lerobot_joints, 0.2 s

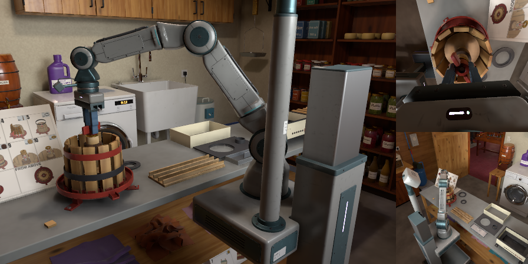R joints -37 30 15 76 -8 74 -43, 448 414 981, 0 0 -100, 100 9 0, 31. Torso joints 402. Base. Camera -539 772 1265, 74 -61 -28, -63 -78 1
{"j1.pos": -36.9, "j2.pos": 30.2, "j3.pos": 15.5, "j4.pos": 76.5, "j5.pos": -8.3, "j6.pos": 74.4, "j7.pos": -42.8, "grip.pos": 28, "t1.pos": 402.5, "forward.pos": 0.0, "left.pos": 0.0, "turn_left.pos": 0.0}

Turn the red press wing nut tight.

{"j1.pos": -36.9, "j2.pos": 30.2, "j3.pos": 15.4, "j4.pos": 76.6, "j5.pos": -8.2, "j6.pos": 74.3, "j7.pos": -42.4, "grip.pos": 0, "t1.pos": 402.4, "forward.pos": 0.0, "left.pos": 0.0, "turn_left.pos": 0.0}
